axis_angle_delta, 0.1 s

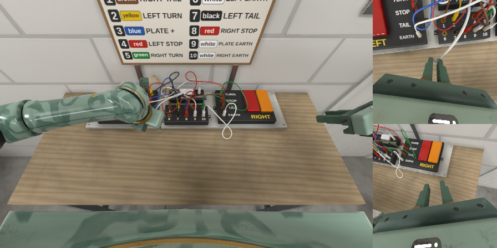R 386 -402 210, 56 24 -79, 41 -91 1, 26. L 424 116 122, 36 -7 -93, -32 -94 -6, 11. Base. Head 0 57. Camera 107 0 605, 54 0 -84, 0 -100 0

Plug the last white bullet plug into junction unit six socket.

right position: 0.0 0.0 0.0
left position: 2.3 -2.3 -0.4; rotation: -0.46 -0.86 0.23 8.7; gripper: 0.0
base: 0.0 0.0 0.0
